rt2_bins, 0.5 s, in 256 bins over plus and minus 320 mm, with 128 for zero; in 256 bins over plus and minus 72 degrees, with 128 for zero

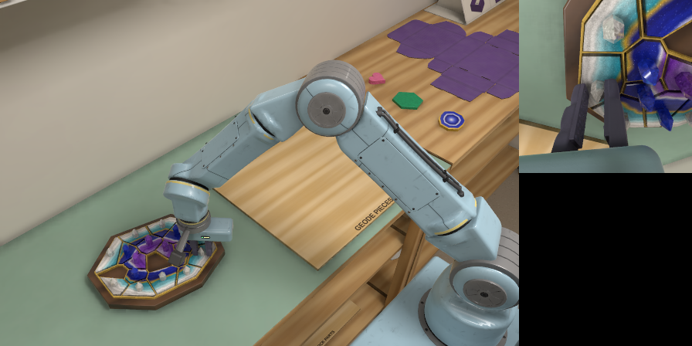R 540 274 44, 0 0 -100, 74 67 0, 18. Base. Camera -28 636 884, 53 -51 -68, -70 -72 0

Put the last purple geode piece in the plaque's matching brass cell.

0 128 128 138 128 128 128 191 128 128 128
